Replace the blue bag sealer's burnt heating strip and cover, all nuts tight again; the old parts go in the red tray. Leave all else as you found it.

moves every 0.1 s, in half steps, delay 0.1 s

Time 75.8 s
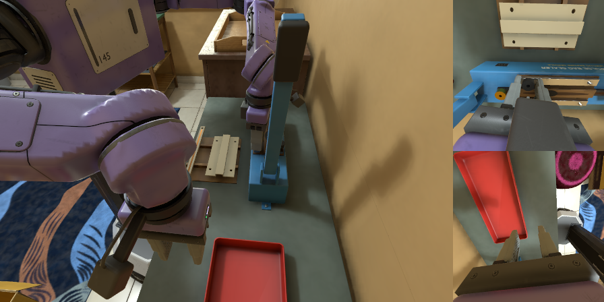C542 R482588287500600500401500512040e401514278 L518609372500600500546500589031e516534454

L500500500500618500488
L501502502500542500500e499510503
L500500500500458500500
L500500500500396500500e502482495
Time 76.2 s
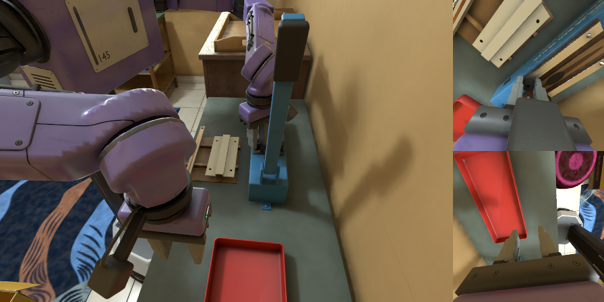C542 R482588287500600500401500512040e401513278 L518609372500600500584500554024e516537454

L500500500500372500500
L500500500500368500494e501474497
L500500500500366500500
L500500500500368500500e501474493
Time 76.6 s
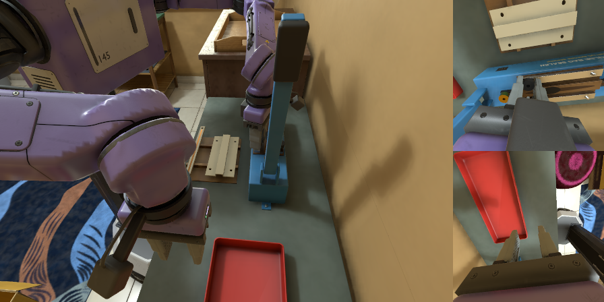C542 R482588287500600500401500512040e401513278 L518609372500600500525500597024e516532453

L500500500500368500500
L500500500500368500500e499474494
L500500500500368500500
L500500500500368500500e497470490
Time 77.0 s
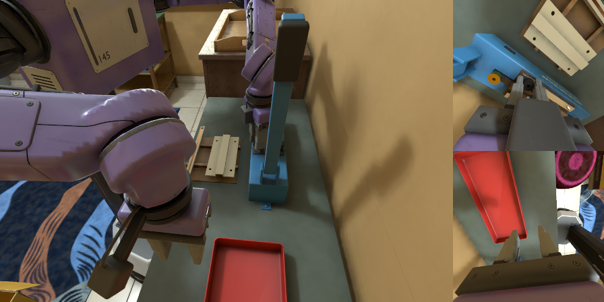C542 R482588287500600500401500512040e401514278 L518609372500600500447500585024e516527452

L500500500500368500500
L500500500500366500500e495468487
L500500500500366500500
L500500500500368500500e493468483
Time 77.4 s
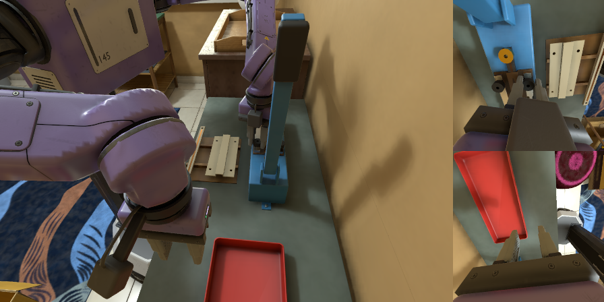C542 R482588287500600500401500512040e401514278 L518609372500600500402500520024e515521449

L500500500500368500500
L500500500500368500500e491468484
L500500500500368500500
L500500500500368500500e487466482
